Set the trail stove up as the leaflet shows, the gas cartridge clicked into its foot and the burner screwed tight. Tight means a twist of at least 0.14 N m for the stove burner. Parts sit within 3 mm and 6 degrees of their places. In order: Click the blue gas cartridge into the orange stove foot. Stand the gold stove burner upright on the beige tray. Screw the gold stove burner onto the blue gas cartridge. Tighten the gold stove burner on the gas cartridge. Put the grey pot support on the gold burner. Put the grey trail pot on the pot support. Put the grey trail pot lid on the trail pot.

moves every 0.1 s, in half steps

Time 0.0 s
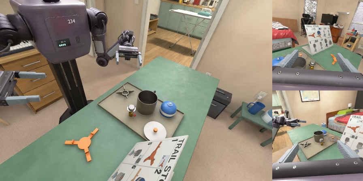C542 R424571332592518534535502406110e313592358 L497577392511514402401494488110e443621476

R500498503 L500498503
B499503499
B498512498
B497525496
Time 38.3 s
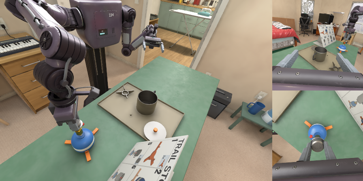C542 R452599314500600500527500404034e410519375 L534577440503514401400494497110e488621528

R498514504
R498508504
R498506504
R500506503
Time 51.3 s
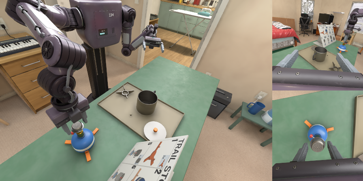C542 R452604314500600500557500582055e409522374 L534577440503514401400494497110e488621528

R500496503500392500500
R498496504500392500500
R500498503499392501500e503502500
R500498503499392501500
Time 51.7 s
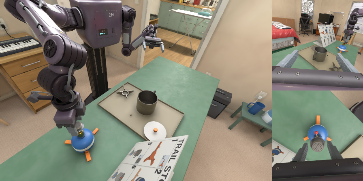C542 R452604314500600500478500598055e409520375 L535577440503514401400494497110e488621528

R498498504500392500500e507504499
R500498503500392500500e504506499
R498498504500392500500e507508496
R500498503500392500500
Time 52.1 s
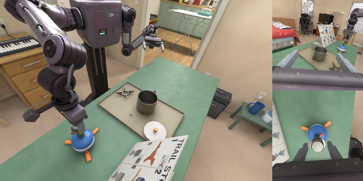C542 R452604314500600500414500550055e409520375 L534577440503514401400494497110e488621528

R500498503500394500500e506502500
R500496503500392500500
R498498504500392500500e507504499
R500498503500392500500e504508499
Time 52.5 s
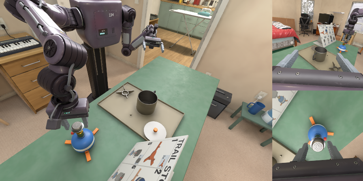C542 R452603314500600500404500471055e410519375 L535577440503514401400494497110e488621528

R498498504500394500500
R500498503500392500500e506502500
R500496503500392500500e507506499
R498498504500392500500e506508497
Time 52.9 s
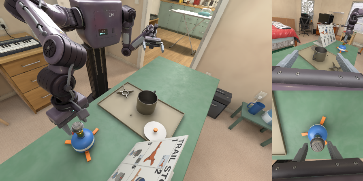C542 R452603314500600500456500410055e409520375 L534577440503514401400494497110e488621528

R500498503500400500500
R500498503500438500500
R500496503500478500500
R498498504
